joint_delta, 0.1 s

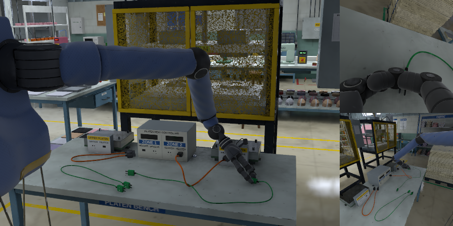R joints 89 40 -141 62 -82 -10 -66, 718 -796 19, -32 -70 -64, -93 10 36, 0, tips 0 -2 166, 15 -24 126, -15 36 179. Torso joints 823. Base. Camera -834 -929 700, 92 30 -24, 31 -95 -3

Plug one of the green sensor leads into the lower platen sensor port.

R503501500503498499501501t500517489i500499500m500474493 B500500500
